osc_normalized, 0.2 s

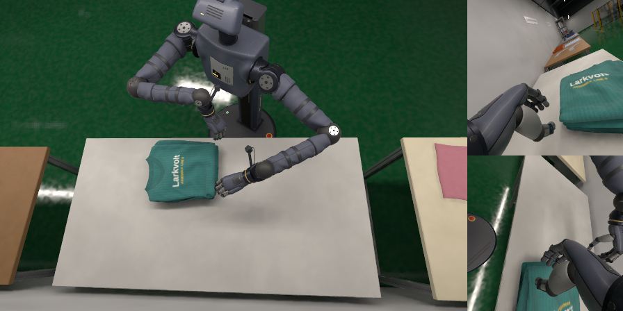R 337 91 1001, 18 -29 -94, 0 96 -29, 32, tips 15 23 124, 21 71 126, 4 70 125, -13 71 122, -27 72 109. L 528 275 995, 22 -34 -91, -78 50 -38, 33, tips 15 -23 124, 21 -70 125, 4 -71 125, -13 -71 122, -28 -73 110. Base. Camera 688 517 2107, -25 -24 -94, -55 83 -6

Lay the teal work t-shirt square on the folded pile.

[0.031, -0.137, 0.072, 0.112, 0.019, -0.119, 0.33, 0.000, 0.000, 0.000, 0.000, 0.000, 0.000, 0.000, 0.000, 0.000, 0.000, 0.000, 0.000, 0.000, 0.000, 0.000, -0.019, 0.002, 0.120, 0.079, 0.066, 0.033, 0.31, 0.000, 0.000, 0.000, 0.000, 0.000, 0.000, 0.000, 0.000, 0.000, 0.000, 0.000, 0.000, 0.000, 0.000, 0.000, 0.000, 0.000, 0.000]
